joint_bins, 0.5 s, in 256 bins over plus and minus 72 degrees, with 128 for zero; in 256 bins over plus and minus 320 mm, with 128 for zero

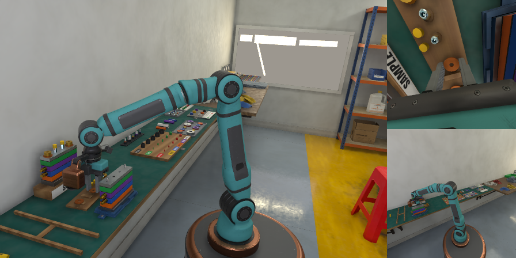R joints -15 8 105 0 67 -52, 690 174 831, 0 0 -100, -92 39 0, 31. Base. Camera 435 1218 1442, -11 -94 -32, -99 9 6

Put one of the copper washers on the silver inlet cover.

118 121 116 128 147 138 64 128 128 128
